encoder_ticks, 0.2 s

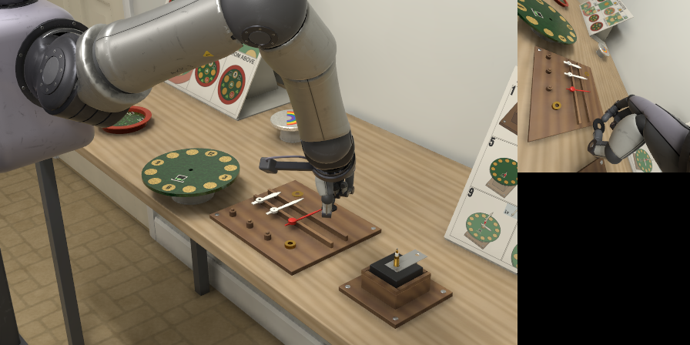R joints 150 54 -11 124 81 -2 -164, 407 -235 99, 3 2 -100, 79 61 3, 9, tips 14 23 91, 15 53 93, 5 37 58, -8 35 51. Torso joints 827. Base. Camera -326 -1058 747, 52 72 -47, 80 -60 -4
3758,2662,1918,3456,2967,2020,179,9,14,23,91,15,53,93,5,37,58,-8,35,51,827,0,0,2048

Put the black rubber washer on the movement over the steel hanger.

3686,2479,1782,3336,2845,1737,386,6,14,24,90,15,50,91,5,37,58,-8,35,51,827,0,0,2048
